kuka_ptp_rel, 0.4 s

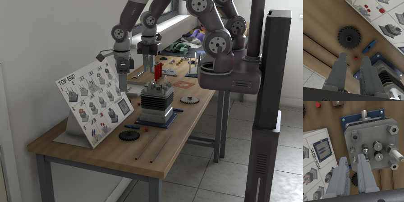R joints -35 28 13 101 0 38 -55, 389 40 237, -1 -1 -100, -100 0 1, 17. L joints 12 27 12 111 0 31 -162, 418 264 219, -1 0 -100, 50 -87 0, 26. Torso joints 844. Base. Camera -159 1514 694, 32 -88 -36, -94 -34 0

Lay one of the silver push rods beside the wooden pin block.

R: PTP_REL {A1 -0.15, A2 2.89, A3 1.25, A4 -1.33, A5 -0.01, A6 -2.82, A7 0.16}
L: PTP_REL {A1 0.03, A2 -0.04, A3 0.01, A4 0.05, A5 0.02, A6 -0.03, A7 -0.05}
